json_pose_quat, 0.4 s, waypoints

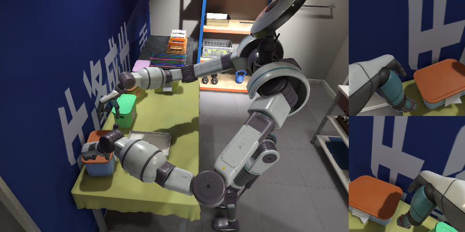R 869 -26 228, -1 31 -95, 99 14 3, 57, tips 21 6 153, 21 111 155, 8 54 93. L 825 305 228, 7 -29 -95, -99 -13 -3, 56, tips 21 -6 154, 21 -111 155, 8 -54 93. Base. Camera 387 1036 1125, 5 -78 -63, -100 -9 2
{"right": {"position": [0.869, -0.026, 0.228], "rotation": [0.107, -0.644, -0.749, -0.114], "gripper": 0.057, "thumb": [0.021, 0.006, 0.153], "index": [0.021, 0.111, 0.155], "middle": [0.008, 0.054, 0.093]}, "left": {"position": [0.825, 0.305, 0.228], "rotation": [0.088, 0.742, -0.653, 0.125], "gripper": 0.056, "thumb": [0.021, -0.006, 0.154], "index": [0.021, -0.111, 0.155], "middle": [0.008, -0.054, 0.093]}, "base": [0.000, 0.000, 0.000]}

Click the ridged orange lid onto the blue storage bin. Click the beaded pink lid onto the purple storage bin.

{"right": {"position": [0.787, -0.051, 0.249], "rotation": [0.112, -0.641, -0.752, -0.106], "gripper": 0.060, "thumb": [0.022, 0.003, 0.153], "index": [0.021, 0.113, 0.155], "middle": [0.008, 0.055, 0.093]}, "left": {"position": [0.742, 0.327, 0.249], "rotation": [0.091, 0.741, -0.654, 0.124], "gripper": 0.060, "thumb": [0.021, -0.003, 0.154], "index": [0.021, -0.113, 0.155], "middle": [0.008, -0.055, 0.093]}}
